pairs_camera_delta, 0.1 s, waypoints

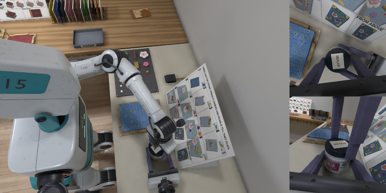R 57 255 871, -17 -67 72, 99 -13 11, 78. L 61 232 830, -3 50 87, 63 69 -37, 82. Base. Camera 898, 3 -49 -87

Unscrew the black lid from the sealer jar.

R: position x=+2 y=+0 z=+0 rotation rx=-0.6 ry=+0.1 rz=+0.7 grip=-9 | L: position x=-1 y=+1 z=+0 rotation rx=+0.7 ry=-14.0 rz=-23.7 grip=-10 | base forward=+0 left=+0 turn_left=+0.0
